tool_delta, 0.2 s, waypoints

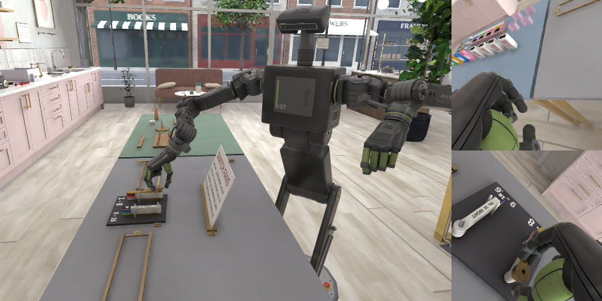R -237 495 1042, 0 100 0, -95 0 -31, 33, tips 15 23 124, 24 71 126, 7 71 126, -10 40 63, -22 41 58. L 371 294 707, 0 100 -1, 74 1 68, 8, tips 17 -30 107, 18 -64 108, 7 -43 74, -10 -40 66, -22 -39 60. Base. Camera 561, 1 32 95, 100 -2 0

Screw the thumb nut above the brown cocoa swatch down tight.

R500499500500500445501t500500500i500500500m500500500r500500502l500500500 L500500500500500500499t500500500i500500500m500500500r500500500l501500500 B500500500
